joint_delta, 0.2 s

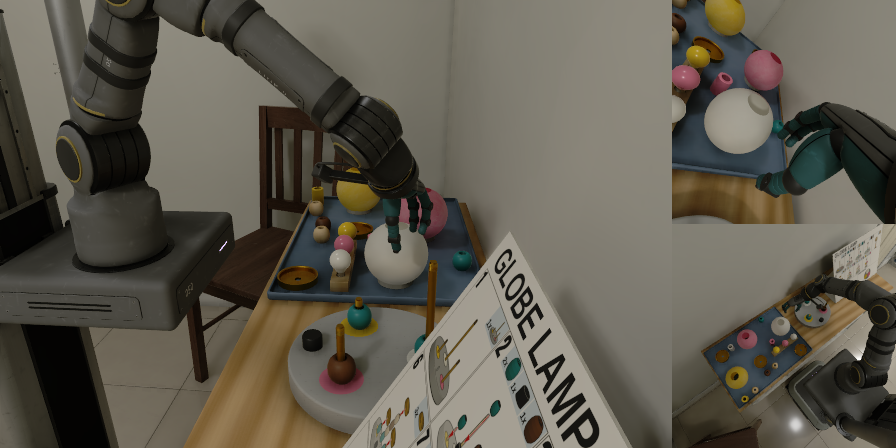R joints 31 26 17 104 49 51 -109, 497 3 124, 6 11 -99, 49 87 12, 47, tips 12 10 104, 18 69 105, 3 69 105. Torso joints 505. Base. Camera 479 -659 410, -12 92 -38, 99 12 -3

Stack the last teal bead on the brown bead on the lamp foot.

R445604523378480518506501t500499500i500500500m500499500 B500500500
